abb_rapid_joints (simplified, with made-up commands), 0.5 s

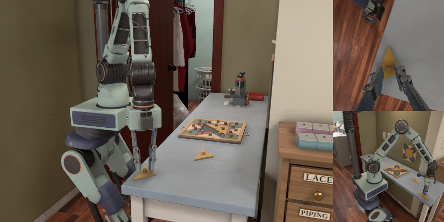R joints 35 30 -20 111 15 42 -9, 313 -354 35, 0 1 -100, 82 57 0, 28. Torso joints 337. Base. Camera 668 -1214 461, -30 92 -27, 95 31 0
MoveAbsJ [35.3,30.1,-19.9,111.2,15.1,41.5,-8.8], v10, fine, tool0;
g_MoveTo 27.7;
Set_torso [336.8];
Set_base [0.0,0.0,0.0];

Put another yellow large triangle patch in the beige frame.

MoveAbsJ [35.3,30.4,-19.7,111.6,15.2,40.7,-8.9], v10, fine, tool0;
g_MoveTo 0.0;
